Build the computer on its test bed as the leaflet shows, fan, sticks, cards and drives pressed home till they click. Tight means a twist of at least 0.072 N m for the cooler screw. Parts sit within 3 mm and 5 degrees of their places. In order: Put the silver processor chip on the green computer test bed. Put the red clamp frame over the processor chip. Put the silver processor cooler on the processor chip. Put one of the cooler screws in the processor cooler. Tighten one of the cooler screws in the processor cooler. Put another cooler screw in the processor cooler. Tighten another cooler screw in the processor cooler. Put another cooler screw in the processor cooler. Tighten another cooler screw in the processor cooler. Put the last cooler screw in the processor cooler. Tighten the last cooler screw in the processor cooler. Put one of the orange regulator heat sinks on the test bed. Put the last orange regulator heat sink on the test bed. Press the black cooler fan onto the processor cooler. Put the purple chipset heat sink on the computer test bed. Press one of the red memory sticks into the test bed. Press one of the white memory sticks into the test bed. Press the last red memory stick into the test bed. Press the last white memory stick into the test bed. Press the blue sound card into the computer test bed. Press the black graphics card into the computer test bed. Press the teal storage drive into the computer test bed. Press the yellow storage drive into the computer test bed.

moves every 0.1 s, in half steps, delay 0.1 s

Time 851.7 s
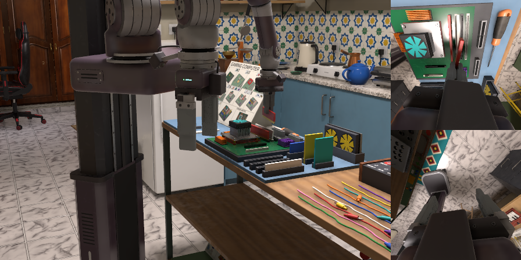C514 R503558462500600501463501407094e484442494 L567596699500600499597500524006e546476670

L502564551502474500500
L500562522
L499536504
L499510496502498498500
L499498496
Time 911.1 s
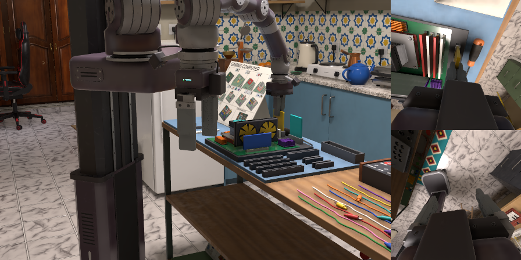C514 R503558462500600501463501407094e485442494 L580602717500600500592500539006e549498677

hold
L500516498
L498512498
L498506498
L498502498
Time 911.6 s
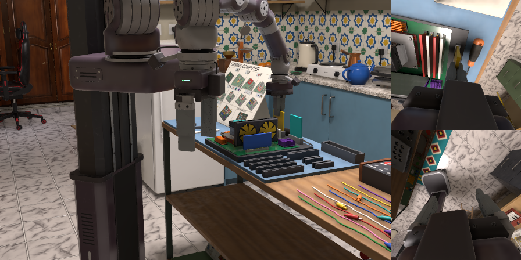C514 R502558462500600501463501407094e485442494 L580602717500600500592500539006e549498677

hold
hold
L500498498
L500496498
L500494498
hold
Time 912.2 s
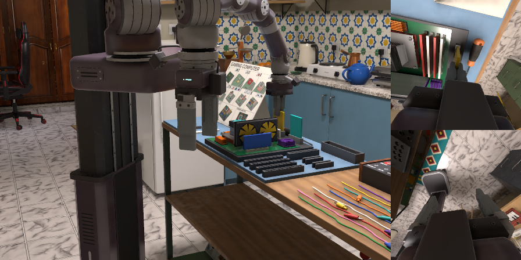C514 R503558462500600501463500407094e484442494 L580602717500600500592500539006e549497677

hold
L498494498500500500514
hold
hold
hold
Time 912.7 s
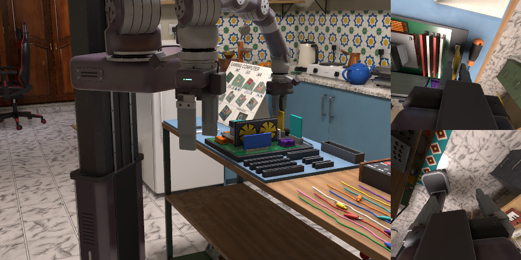C514 R503558462500600501463500407094e484442494 L580602717500600500592500539020e549497677

hold
hold
hold
L500488498
L499476496
L497466496
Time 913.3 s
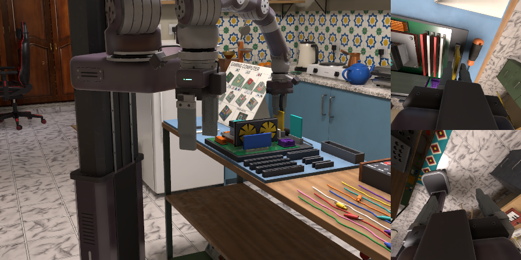C514 R503558462500600501463500407094e485442494 L581600717500600500592500539020e549496677

L495462497
L489452488
L481440477
L470432461
L461430449
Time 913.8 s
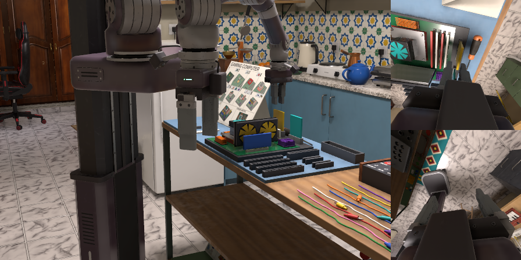C514 R503558462500600500463500407094e485442494 L578588714500600500592500539020e548484675

L458432443
L458436443
L463446450
L470460463
L483478479
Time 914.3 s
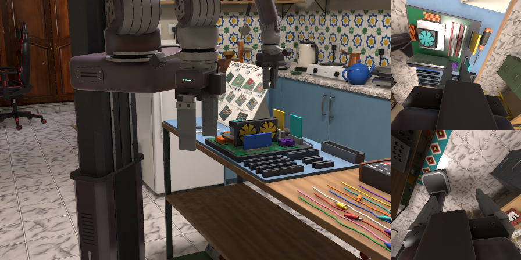C514 R503558462500600501463500407094e485442494 L568572701500600501592499539020e541461667

L494492493
hold
hold
hold
hold
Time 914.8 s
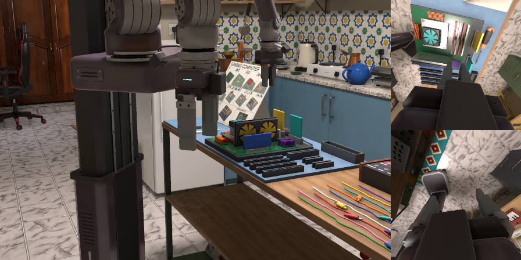C514 R503558462500600501463500407094e485442494 L567570700500600500592500539020e540458665

hold
L498498498
hold
hold
hold
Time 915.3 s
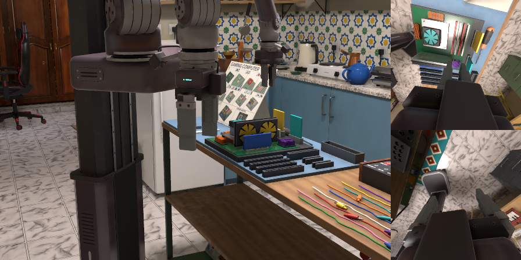C514 R503558462500600501463500407094e485442494 L567570699500600500592500539020e540458665

hold
hold
hold
hold
hold
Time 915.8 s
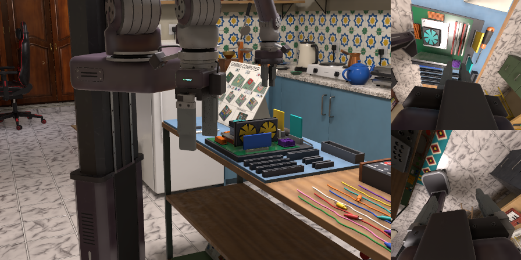C514 R503558462500600501463500407094e485442494 L567570699500600500592500539020e540458665

done
